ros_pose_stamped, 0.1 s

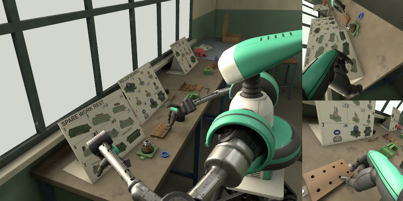R 455 -278 52, 31 5 -95, 56 -82 14, 8, tips 15 30 125, 16 63 126, 6 44 75, -10 41 66, -22 39 59. L 496 283 147, 42 7 -91, -2 100 6, 39, tips 15 -10 125, 15 -83 126, 6 -44 74, -10 -40 66, -22 -39 59. Base. Camera -14 896 782, 40 -81 -42, -90 -43 -3
right_pose: {position: {x: 0.4552, y: -0.2777, z: 0.0518}, orientation: {x: 0.940, y: 0.299, z: 0.159, w: 0.024}}
right_gripper: {position: 0.0080}
right_thumb: {thumb_x: 0.0151, thumb_y: 0.0302, thumb_z: 0.1245}
right_index: {index_x: 0.0156, index_y: 0.0627, index_z: 0.1258}
right_middle: {middle_x: 0.0063, middle_y: 0.0437, middle_z: 0.0746}
right_ring: {ring_x: -0.0096, ring_y: 0.0407, ring_z: 0.0656}
right_little: {little_x: -0.0215, little_y: 0.0390, little_z: 0.0593}
left_pose: {position: {x: 0.4959, y: 0.2827, z: 0.1471}, orientation: {x: -0.003, y: 0.976, z: 0.033, w: 0.213}}
left_gripper: {position: 0.0387}
left_thumb: {thumb_x: 0.0151, thumb_y: -0.0098, thumb_z: 0.1247}
left_index: {index_x: 0.0150, index_y: -0.0833, index_z: 0.1256}
left_middle: {middle_x: 0.0061, middle_y: -0.0437, middle_z: 0.0741}
left_ring: {ring_x: -0.0100, ring_y: -0.0402, ring_z: 0.0662}
left_little: {little_x: -0.0216, little_y: -0.0395, little_z: 0.0594}
base: {forward: 0.0000, left: 0.0000, turn_left: 0.000}

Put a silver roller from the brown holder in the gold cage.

right_pose: {position: {x: 0.4584, y: -0.2758, z: 0.0530}, orientation: {x: 0.928, y: 0.357, z: 0.109, w: 0.024}}
right_gripper: {position: 0.0083}
right_thumb: {thumb_x: 0.0148, thumb_y: 0.0298, thumb_z: 0.1238}
right_index: {index_x: 0.0155, index_y: 0.0631, index_z: 0.1258}
right_middle: {middle_x: 0.0062, middle_y: 0.0436, middle_z: 0.0745}
right_ring: {ring_x: -0.0096, ring_y: 0.0407, ring_z: 0.0654}
right_little: {little_x: -0.0213, little_y: 0.0389, little_z: 0.0592}
left_pose: {position: {x: 0.4959, y: 0.2827, z: 0.1472}, orientation: {x: -0.003, y: 0.976, z: 0.033, w: 0.213}}
left_gripper: {position: 0.0386}
left_thumb: {thumb_x: 0.0151, thumb_y: -0.0099, thumb_z: 0.1247}
left_index: {index_x: 0.0150, index_y: -0.0840, index_z: 0.1256}
left_middle: {middle_x: 0.0061, middle_y: -0.0437, middle_z: 0.0742}
left_ring: {ring_x: -0.0101, ring_y: -0.0397, ring_z: 0.0655}
left_little: {little_x: -0.0210, little_y: -0.0396, little_z: 0.0588}
base: {forward: 0.0002, left: 0.0001, turn_left: 0.000}
